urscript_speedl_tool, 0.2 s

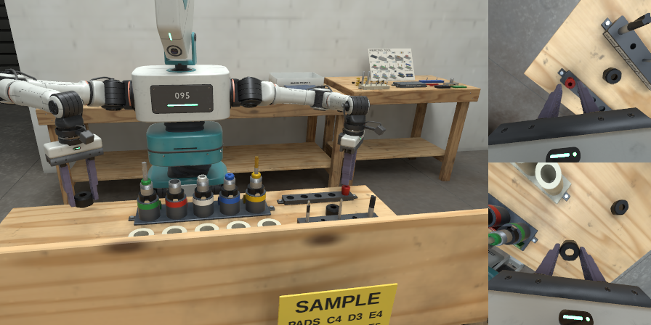R -433 475 862, 0 100 0, -76 0 -65, 50. L 363 536 1127, 0 100 0, -49 0 -87, 39. Base. Camera 611, 0 39 92, 100 -1 0

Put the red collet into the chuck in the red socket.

speedl(in_tool([0.000, 0.000, 0.000, 0.00, 0.00, 0.00]), a=5) # right
rq_move(176) # right
speedl(in_tool([0.001, 0.002, 0.018, 0.00, 0.00, 0.00]), a=5) # left
rq_move(178) # left
set_base([0.000, 0.000, 0.00])
